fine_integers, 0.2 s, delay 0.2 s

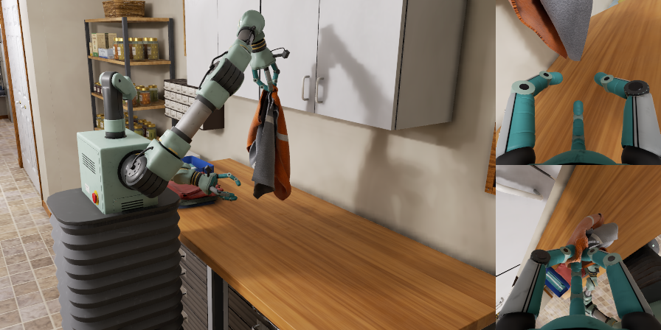R 568 -91 570, 42 7 -91, -90 -8 -42, 6, tips 0 -12 146, 2 7 143, -13 3 145. L 514 74 135, 63 -74 -24, -76 -64 0, 57, tips 0 36 147, 31 -18 147, -31 -18 146. Base. Camera -417 -1452 765, 53 80 -28, 84 -55 1
56797,-9053,57029,-20485,18664,-3765,605,0,-1182,14605,247,735,14329,-1310,321,14451,51375,7410,13527,19360,-8997,15124,5662,0,3637,14662,3138,-1782,14666,-3149,-1840,14632,0,0,0

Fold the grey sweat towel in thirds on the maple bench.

56700,-9264,57031,-20457,18668,-3766,939,0,793,13445,-1484,-903,12738,1068,-590,12862,51362,7336,13520,19363,-9000,15121,5639,0,3626,14662,3214,-1854,14669,-3220,-1886,14631,5,7,2
